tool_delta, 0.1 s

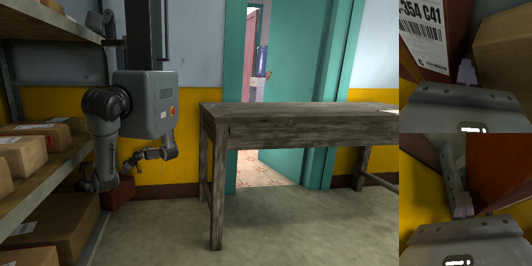R -553 718 1443, -65 76 0, -19 -16 -97, 0. L -645 706 1179, -18 93 31, -37 23 -90, 0. Base. Camera 827, 0 26 96, 100 -2 0

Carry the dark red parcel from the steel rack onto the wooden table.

R501503503499500500501 L501498505499500499501 B500500500
